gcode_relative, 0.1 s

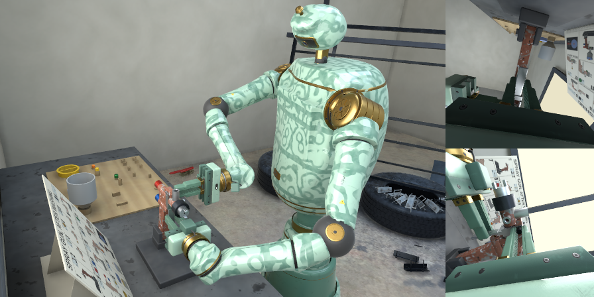R 495 158 231, 94 34 0, 0 1 100, 10. L 514 177 154, 34 -94 1, 94 34 0, 17. Base. Camera 565 1014 708, -20 -91 -37, -98 20 4

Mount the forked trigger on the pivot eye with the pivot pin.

T1 G91 G1 X-2.7 Y-0.9 Z0.2 A0.0 B0.0 C0.0 S22.1
T2 G91 G1 X-0.8 Y2.2 Z0.8 A0.0 B0.0 C0.0 S32.9
